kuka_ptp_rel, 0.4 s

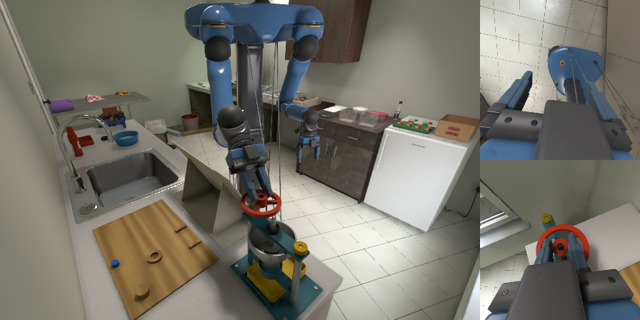R joints 9 28 96 14 -76 -14, 729 -272 304, 76 10 -64, 13 -99 -1, 30. L joints -4 -38 136 0 -92 4, 227 205 77, 10 0 -99, 0 -100 0, 94. Torso joints 845. Base. Camera 1146 -450 634, -85 26 -46, 30 95 -2

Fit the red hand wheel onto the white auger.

R: PTP_REL {A1 -2.82, A2 2.37, A3 -6.31, A4 -1.94, A5 4.36, A6 1.57}
R: GRIP(23.8)
L: PTP_REL {A1 -0.14, A2 -0.01, A3 0.02, A4 -0.03, A5 -0.01, A6 0.13}
